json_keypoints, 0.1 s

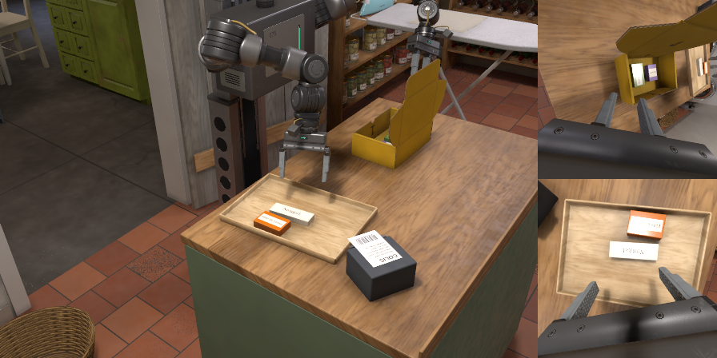R 530 -415 106, 15 -30 -94, -89 -46 0, 105. L 529 223 186, 21 -53 -82, -38 -82 44, 36. Base. Camera 1315 -1429 920, -56 63 -54, 76 65 -4
{"right": {"points": [511.9, -378.1, 219.1, 585.9, -386.2, 106.1, 474.5, -443.1, 106.5]}, "left": {"points": [504.5, 287.2, 284.8, 518.8, 200.2, 198.6, 540.1, 246.3, 174.0]}, "base": [0.0, 0.0, 0.000]}

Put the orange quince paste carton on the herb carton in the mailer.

{"right": {"points": [515.1, -420.4, 214.9, 586.5, -441.2, 101.9, 466.9, -478.0, 102.3]}, "left": {"points": [504.6, 286.9, 284.7, 518.8, 200.0, 198.5, 540.1, 246.1, 173.9]}, "base": [0.1, 0.0, 0.000]}
